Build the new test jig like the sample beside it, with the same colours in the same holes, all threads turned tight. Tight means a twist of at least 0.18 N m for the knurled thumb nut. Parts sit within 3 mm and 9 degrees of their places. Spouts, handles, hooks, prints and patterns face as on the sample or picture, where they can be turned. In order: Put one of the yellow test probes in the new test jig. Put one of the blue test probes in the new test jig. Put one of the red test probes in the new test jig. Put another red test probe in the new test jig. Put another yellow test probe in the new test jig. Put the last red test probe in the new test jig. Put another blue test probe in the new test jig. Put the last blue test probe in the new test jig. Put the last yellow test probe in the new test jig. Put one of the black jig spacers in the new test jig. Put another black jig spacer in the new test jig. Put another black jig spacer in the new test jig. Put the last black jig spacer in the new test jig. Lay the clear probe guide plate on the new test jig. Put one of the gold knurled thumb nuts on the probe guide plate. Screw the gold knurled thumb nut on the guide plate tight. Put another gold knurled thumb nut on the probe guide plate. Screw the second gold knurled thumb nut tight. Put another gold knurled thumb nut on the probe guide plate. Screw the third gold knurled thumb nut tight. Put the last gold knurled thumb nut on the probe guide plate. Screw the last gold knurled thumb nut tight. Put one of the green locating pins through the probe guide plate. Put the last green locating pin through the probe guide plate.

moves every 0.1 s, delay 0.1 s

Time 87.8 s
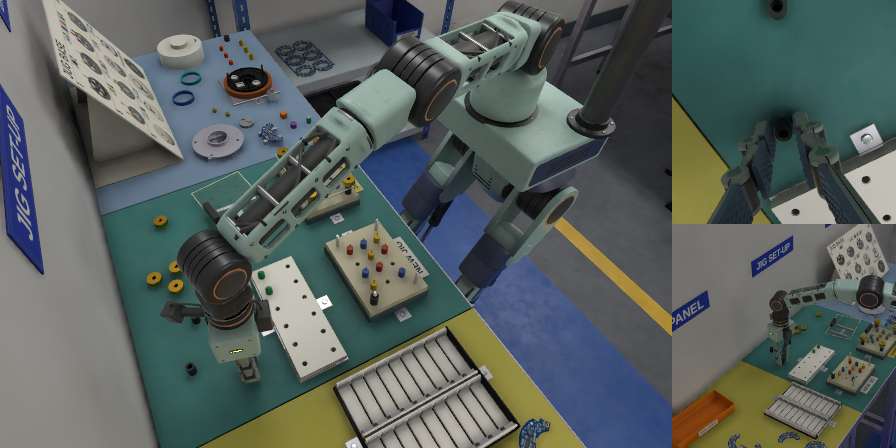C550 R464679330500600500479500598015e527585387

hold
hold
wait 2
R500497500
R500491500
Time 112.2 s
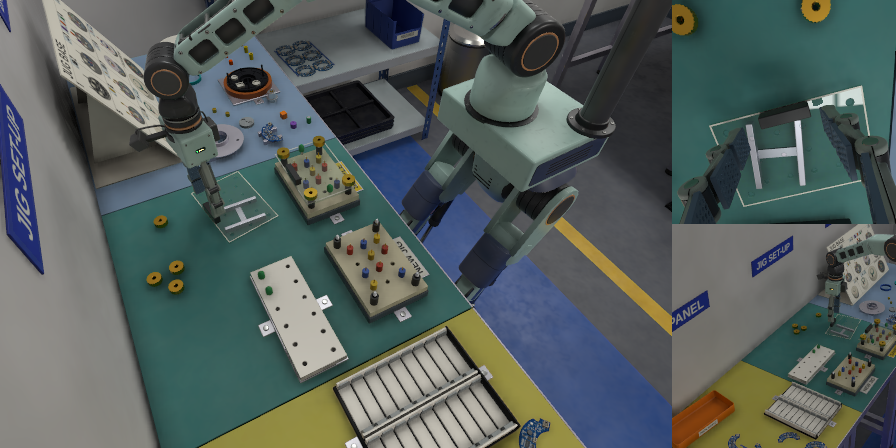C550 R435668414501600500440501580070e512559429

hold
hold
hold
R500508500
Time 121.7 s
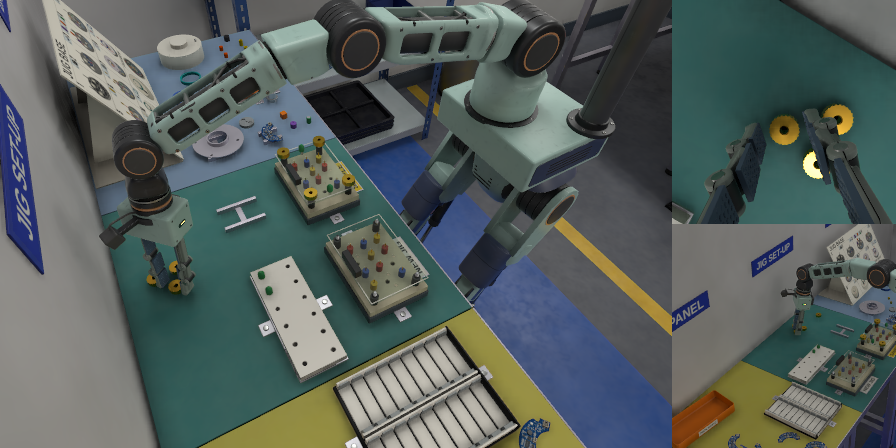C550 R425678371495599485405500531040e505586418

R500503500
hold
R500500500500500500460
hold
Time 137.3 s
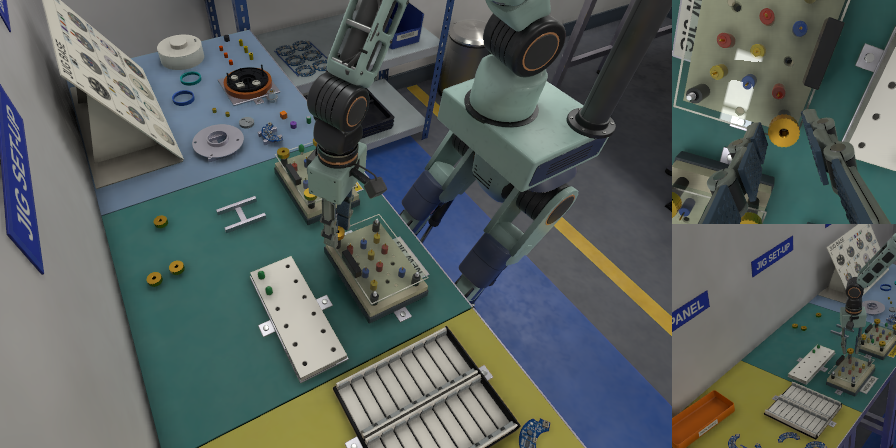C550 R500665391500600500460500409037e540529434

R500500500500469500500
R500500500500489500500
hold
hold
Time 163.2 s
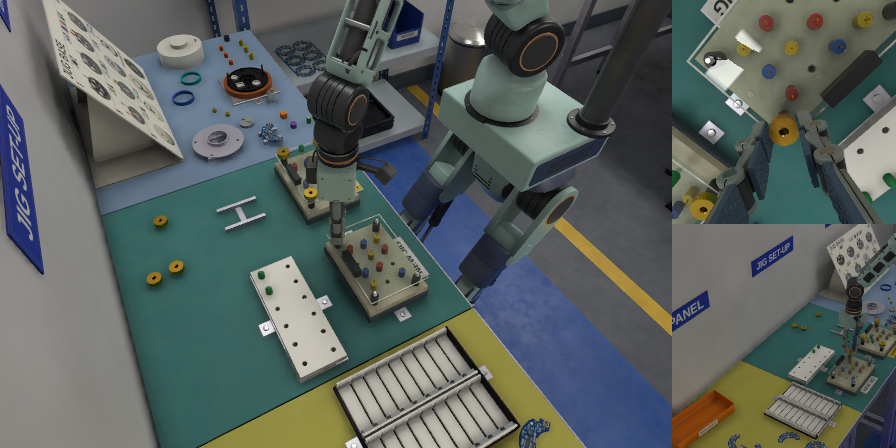C550 R500665391500600500492500400025e539530436

R500501500500550500500e511497485
R500501500500550500500
R500501500500551500500
R500500500500552500500
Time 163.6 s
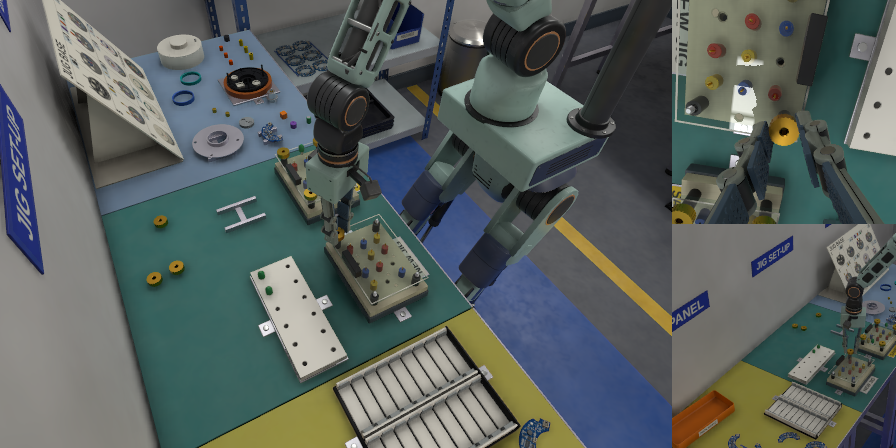C550 R500665390500600500433500426025e542529431

R500500500500552500500
R500500500501552500500
R500500500501552499500
R500500500500553500500
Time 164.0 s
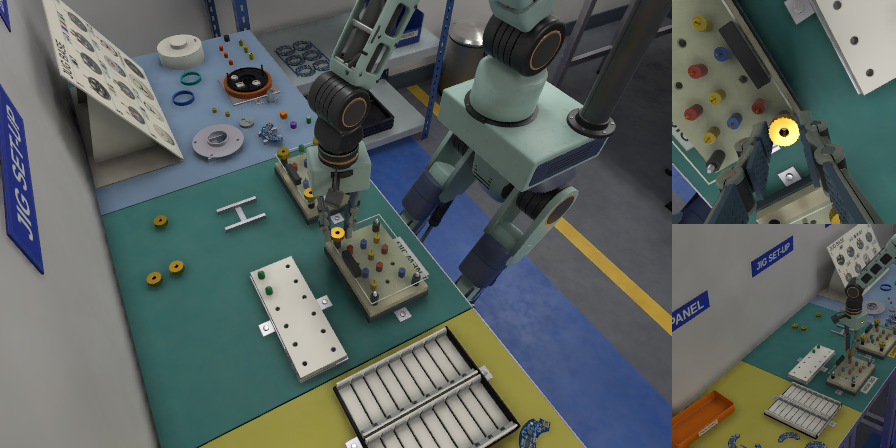C550 R500665390500600500400500491026e546528426

R500500500500552500500
R500500500500551500500
R500500500500552500500
R501500501500549500500
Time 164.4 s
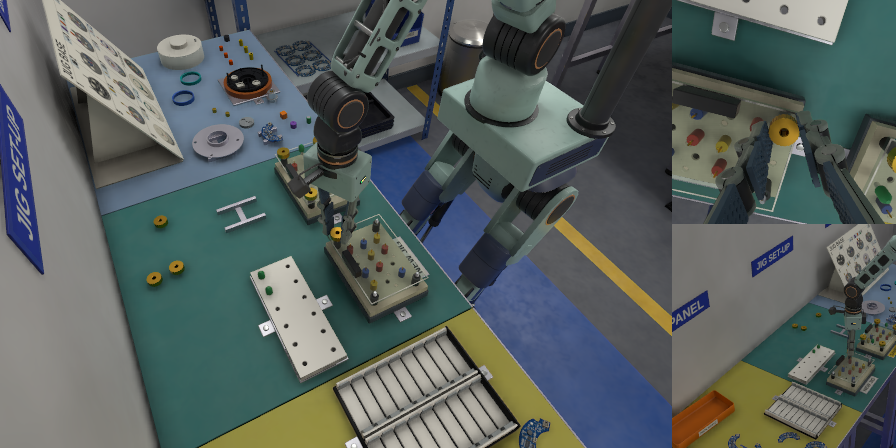C550 R500665390500600500421500562026e549529421

R501500500500534500500
R500500500500517500500
R500500500500507500500
hold
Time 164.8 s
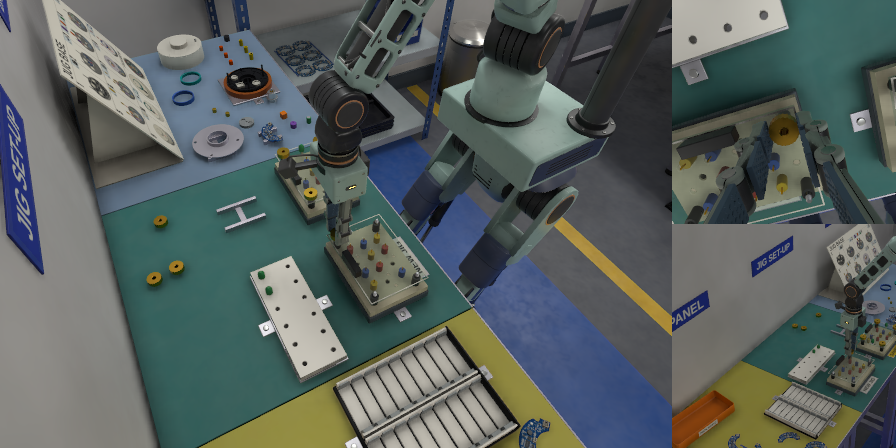C550 R500665390500600500459500591026e552529418

hold
R500500500500506500500
R500500500500510500500
R500500500500510500500
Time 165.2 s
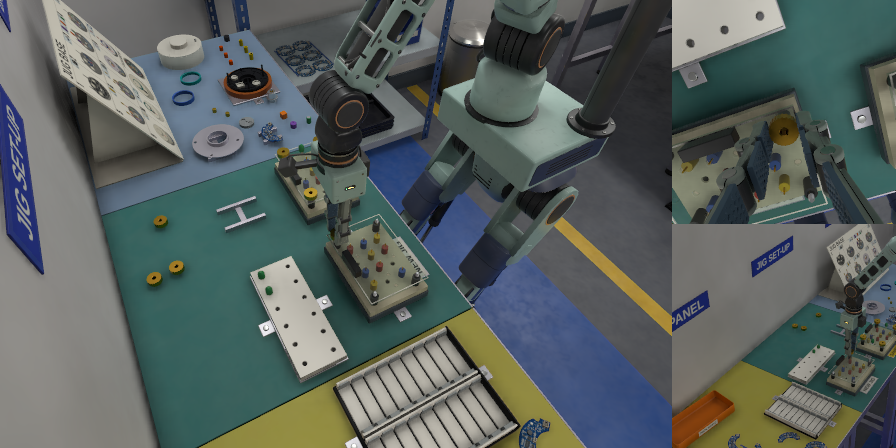C550 R500665390500600500463500593026e552529418

R500500500500508500500
hold
hold
R500500500500502500511
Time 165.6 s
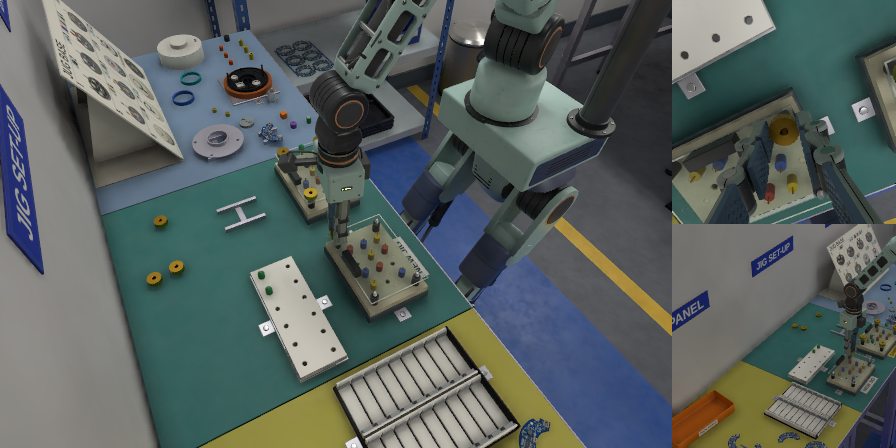C550 R500665390500600500472500596025e552529417

hold
hold
hold
R500499500
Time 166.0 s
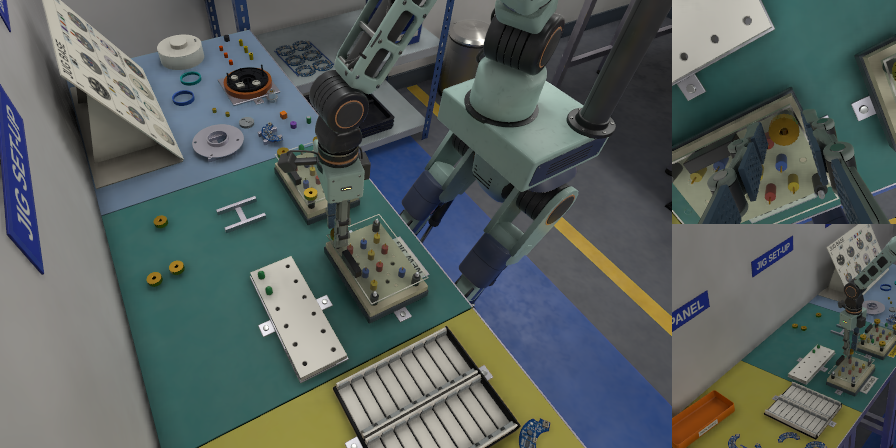C550 R500665390500600500474500597036e552529417

R500494500
R498488500500499500503
R486486499500494500500
R471489497500488501500
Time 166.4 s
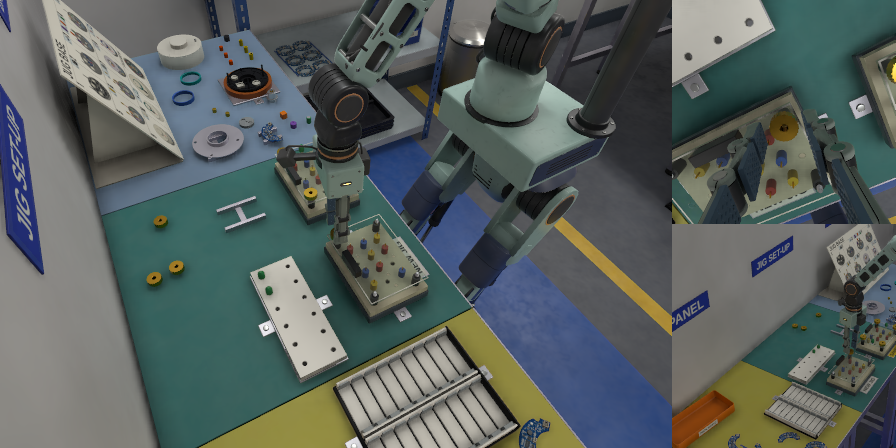C550 R499661390499600499473500596039e553528418

R459495496500484501500
R452499495499481501500
R449501495499479502500
R448501496499479502500
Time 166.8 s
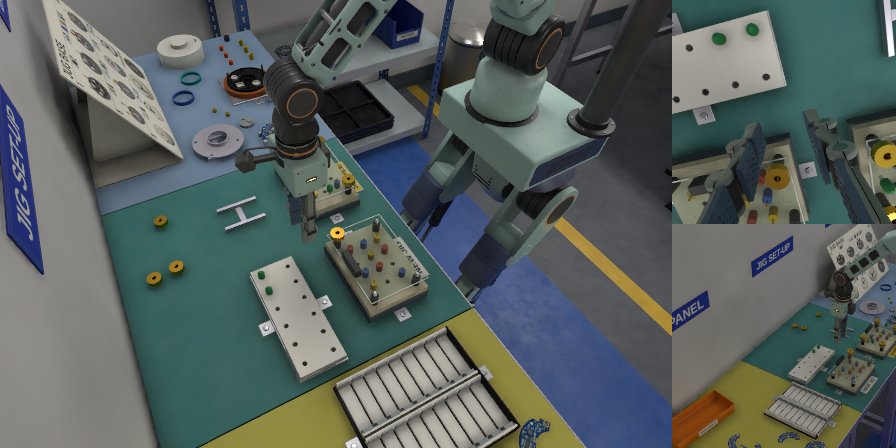C550 R481659388498600499449500586039e545532418

R449500495498479502500
R448501495498479502500e470523501
R448501495498479502500
R449500495498479502500
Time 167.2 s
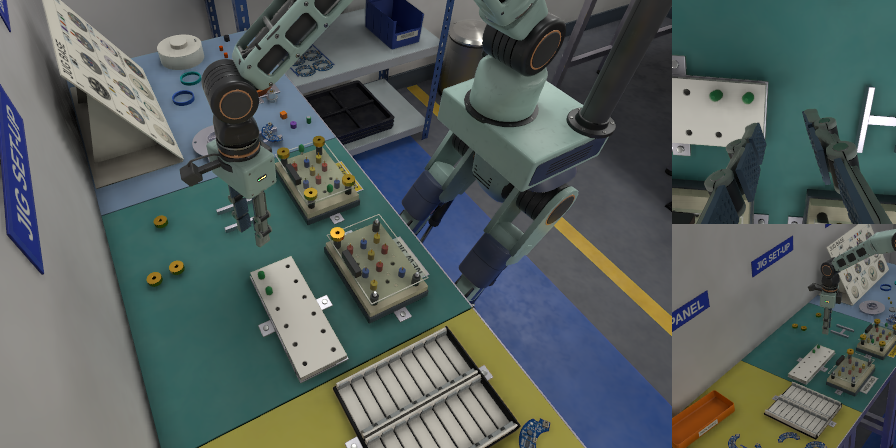C550 R459659386497600496425500566039e531542418

R449500496497479502500
R448500496497479502500
R450501495497480502500
R452502495498481502500
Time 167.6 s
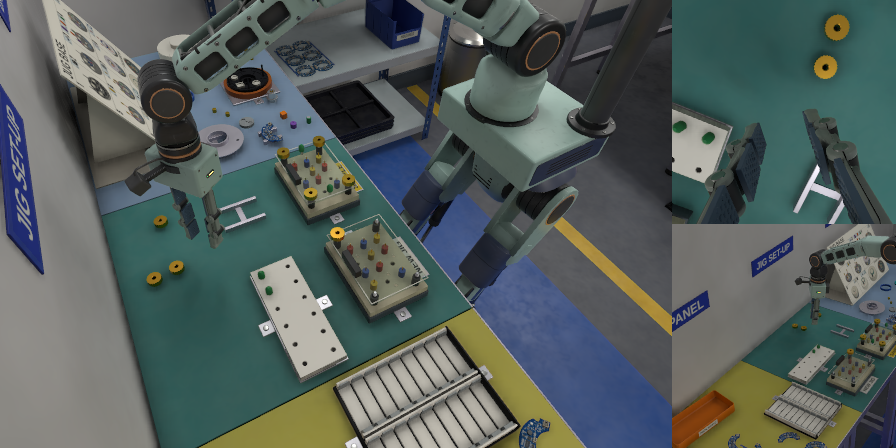C550 R437659384498600493408501539039e517557421

R461513496498485502500
R473529497498490502500
R486532498499495502500
R494526499
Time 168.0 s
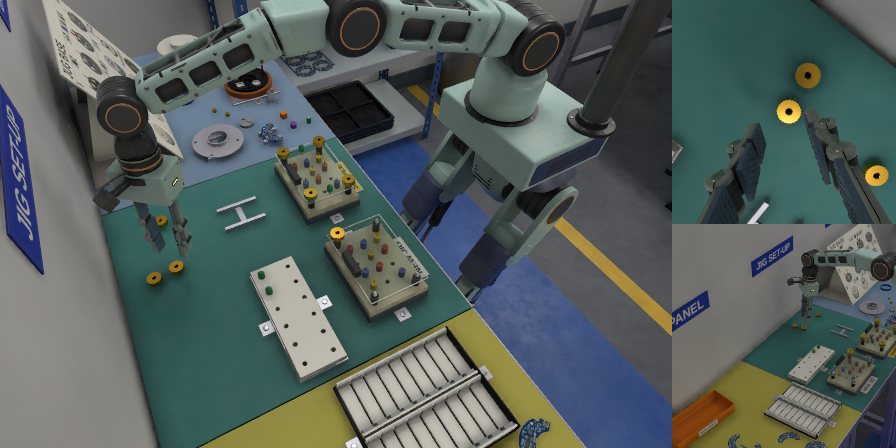C550 R423668383499600490402501520039e505580421

R498515499
hold
R500501499
hold
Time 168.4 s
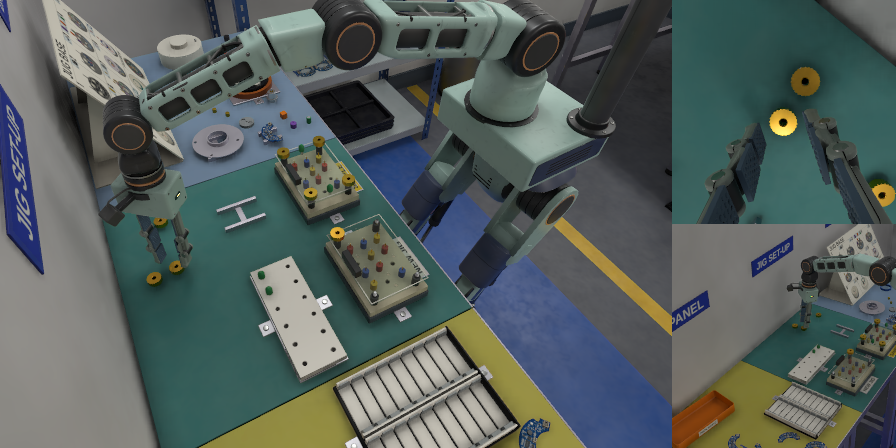C550 R422673382498599490402500519039e504585421

R500500500
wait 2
R500505500
R500512499
R500516498
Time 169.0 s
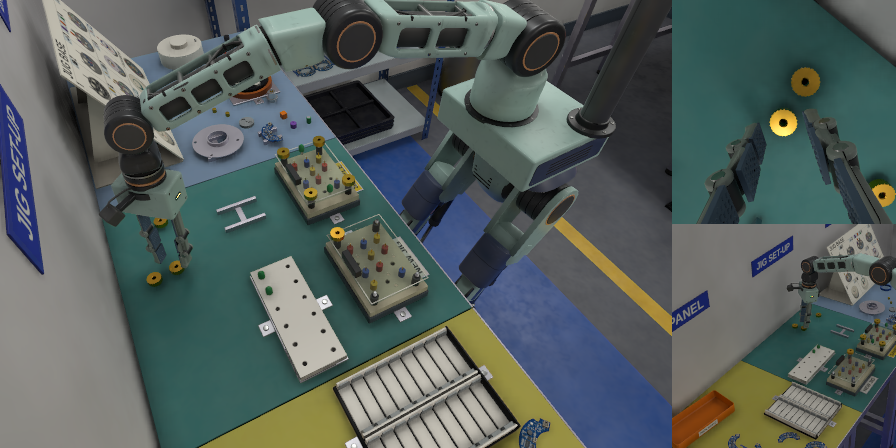C550 R422674382498599490402500519039e504585421

R500514499
R500509500
hold
hold
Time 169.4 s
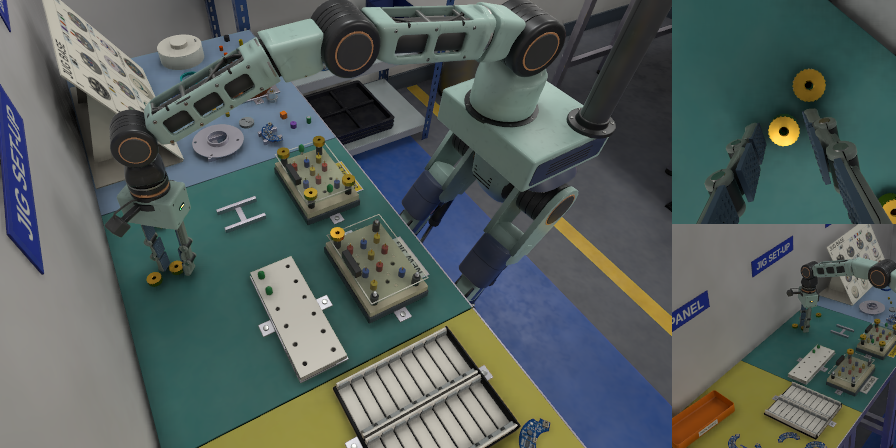C550 R422680382498599490402500519039e503588421

R500500500500499500461
hold
hold
hold
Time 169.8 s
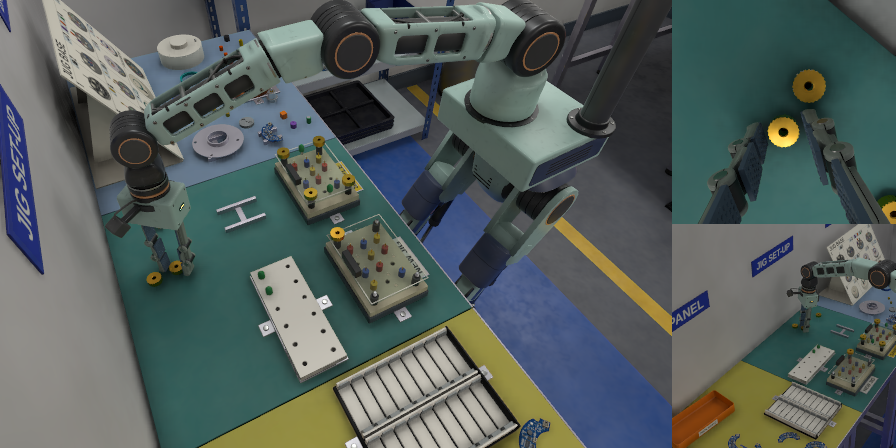C550 R422680382498599490402500519032e503588421

hold
hold
hold
hold
R500496500
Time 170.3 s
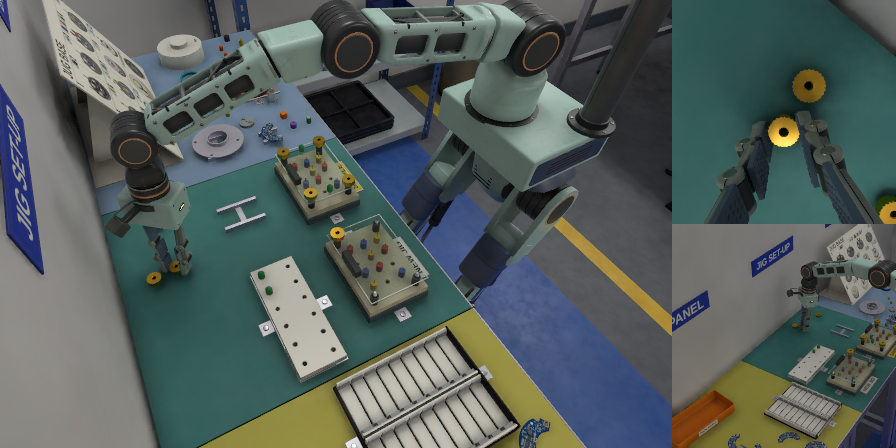C550 R422680382498599490402500519025e503588421

R500491500
R500480500
R500469500
R503458499
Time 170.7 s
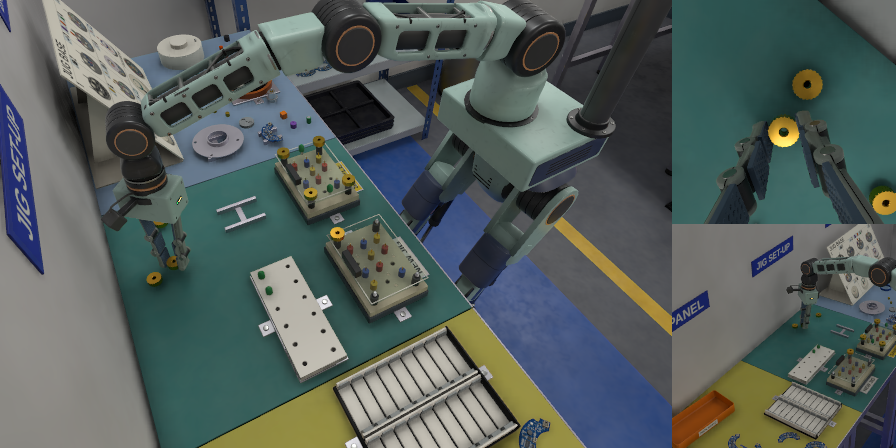C550 R422674382498599490402499519025e503586421

R508454498500498499500
R525467493500488499500
R542486489500477500500
R552495486500472500500
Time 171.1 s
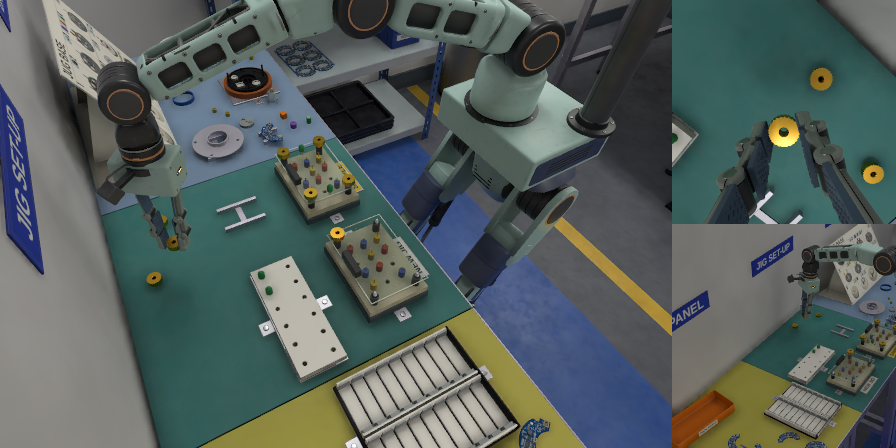C550 R430659380499599489400500507025e507573422

R552498487500473500500
R552500487500474499500
R552500487500473499500
R551500487501473499500
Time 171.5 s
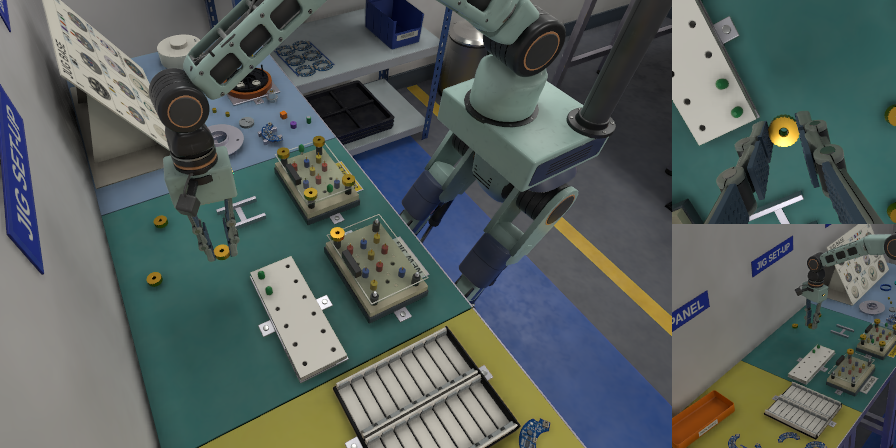C550 R452658375503599490406499466025e518554423

R551500487501474499500
R551500487500474499500
R552499487500473499500e519482498
R551499487500473499500e519484497
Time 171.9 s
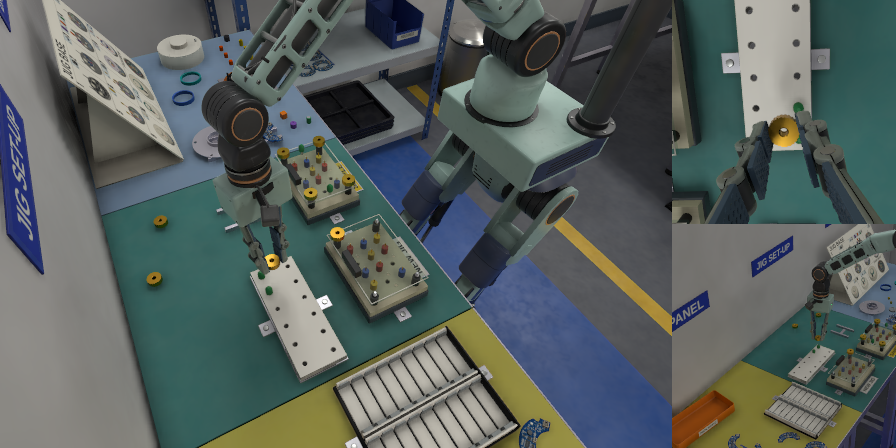C550 R474658369507599492426500432025e526544424

R551500487500474500500
R551500488500474500500
R551499487500474499500
R551499487500474499500
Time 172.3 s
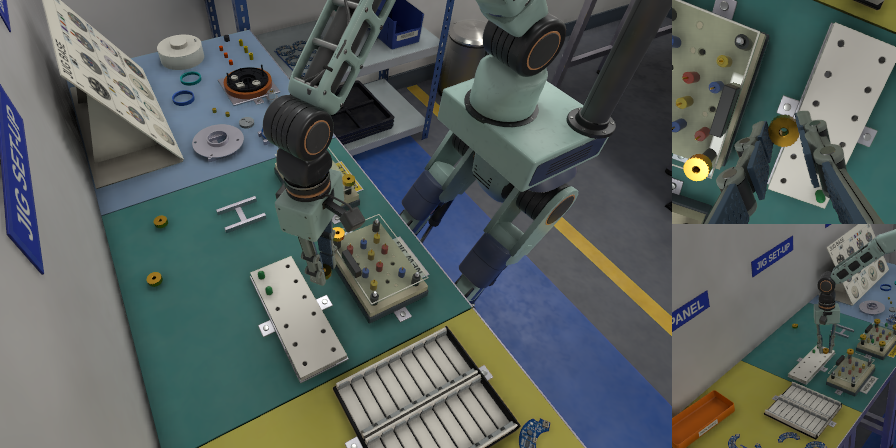C550 R497658364509600495459499409025e534537423

R547500488500475499500
R537502491500480500500
R525503494500487500500
R513502497500494499500
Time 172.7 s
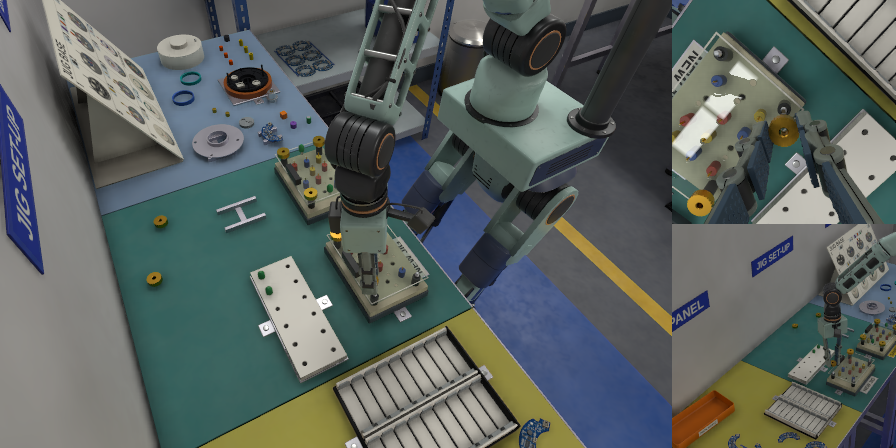C550 R515659359509600499491500400025e539534421

R504501499
hold
hold
hold
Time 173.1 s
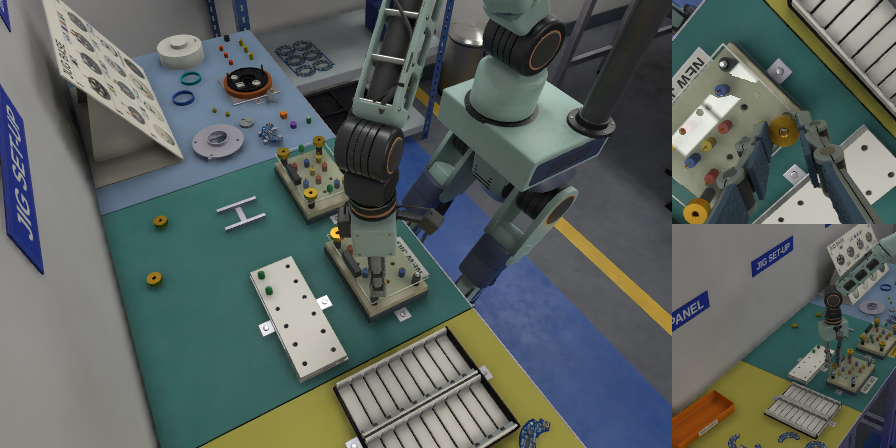C550 R517659359511599499494500400025e540534420

R498507500
R497514501
R497514500
R499510500500503500500
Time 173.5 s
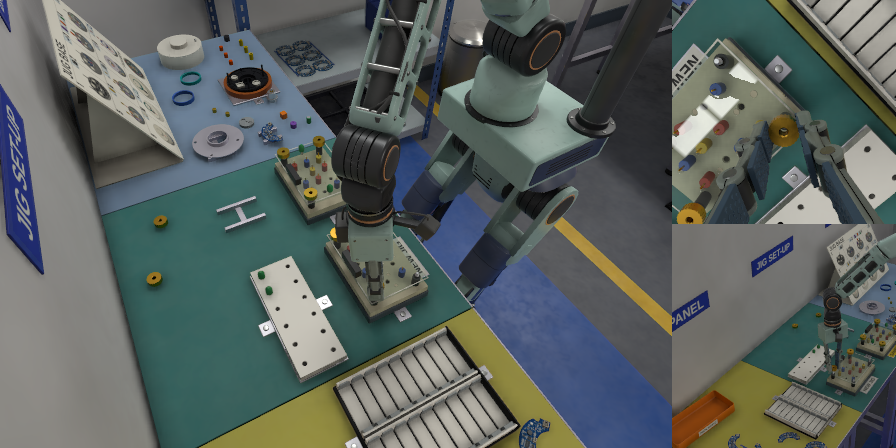C550 R516663359511599499494500400025e538536419

R500505500500517500500
R500502501500532500500
R500502501500540500500
R500502501500541500500
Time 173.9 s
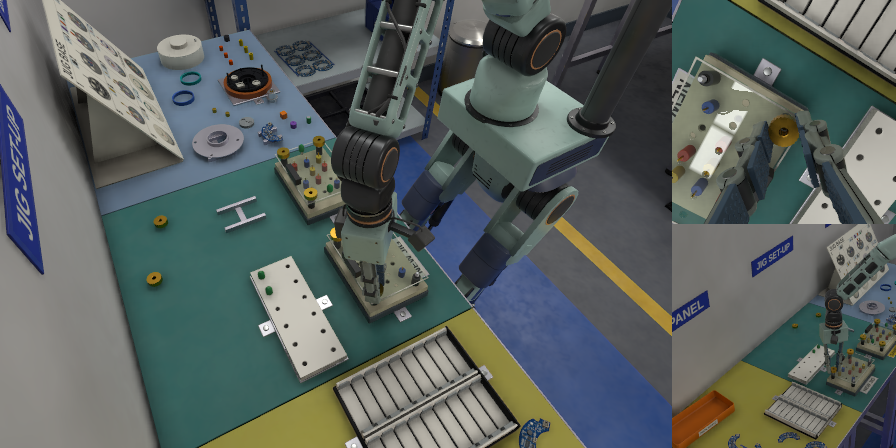C550 R516664359510599496463500407025e539536418

R500502501500541500500
R500502501500541500500
R500502501501541500500
R500502501501542500500
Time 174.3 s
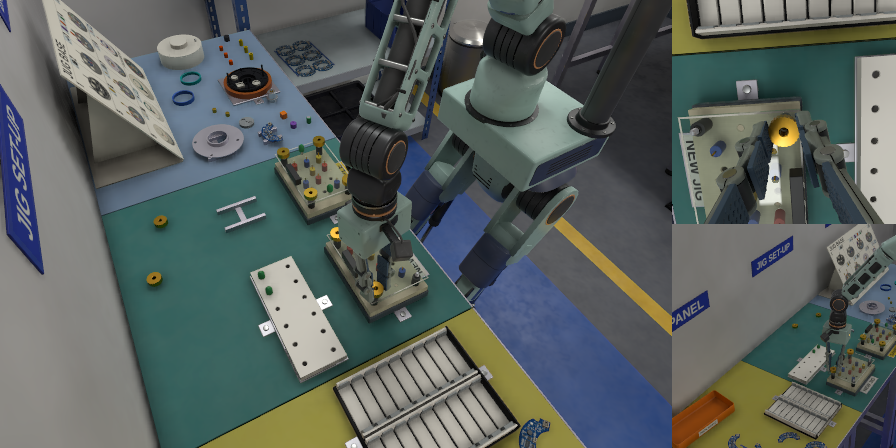C550 R516664359506599491417500445025e545533417

R500502501501542500500
R500502501501541500500
R500502501501541500500
R500503501501541500500
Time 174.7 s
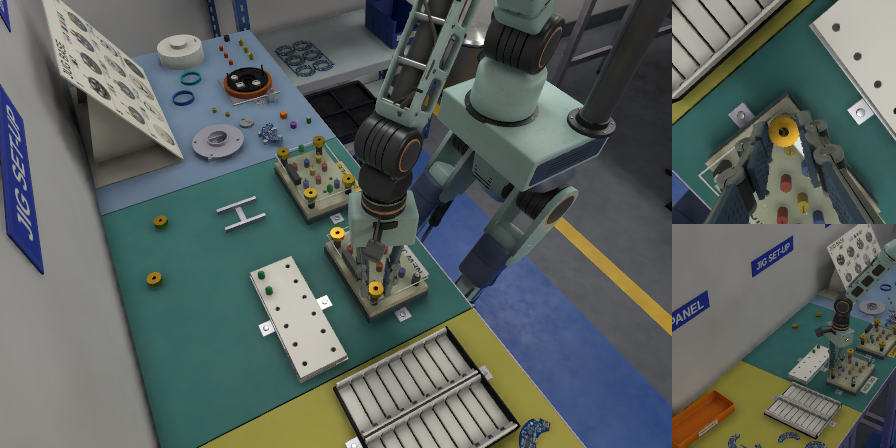C550 R517664359499599489400500503025e552530415

R500503501501542500500
R500503501500542500500
R500503501500541500500e520503484
R499503500501541499500
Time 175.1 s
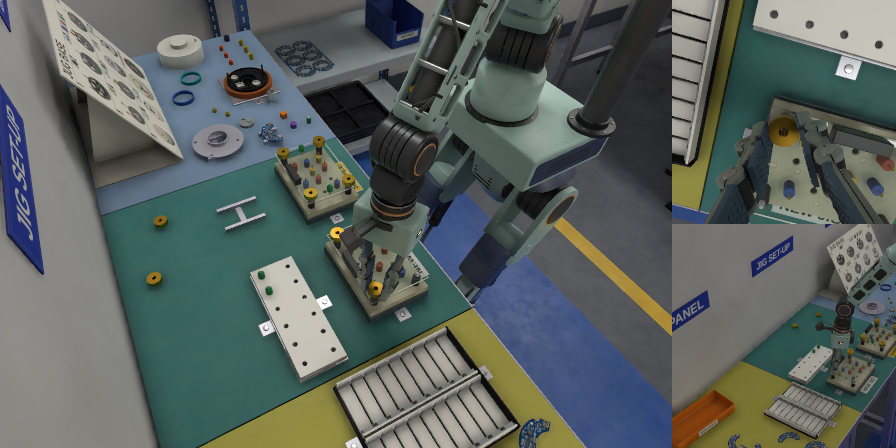C550 R517664359493599491420500560025e560530410

R499503500501542499500
R499503501500539500500
R499503501500525500500
hold
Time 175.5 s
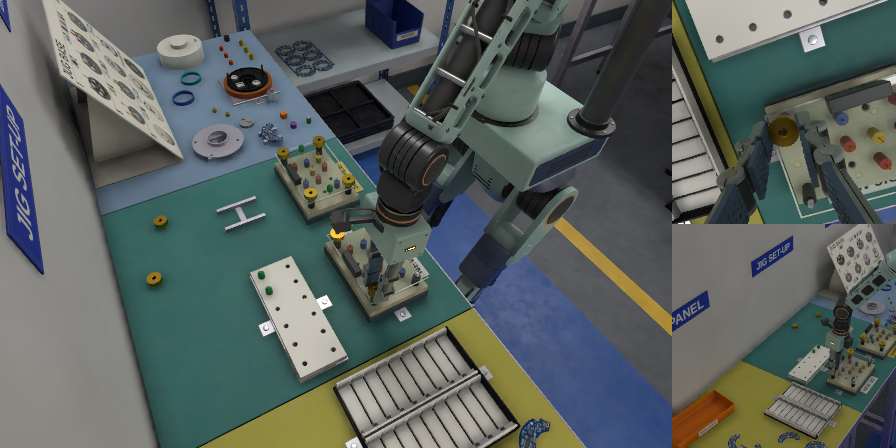C550 R517664359490599496464500593025e568531404

R499503501500502500500
hold
R499503501500500500511
hold
hold
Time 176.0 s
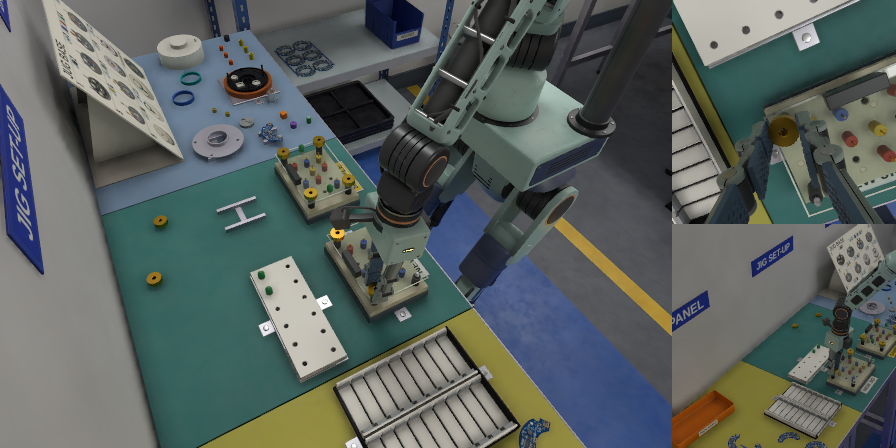C550 R517664359490599496467500594025e569532403

hold
R500499500500498500500
R500499500500488500500
R500500500500476499500
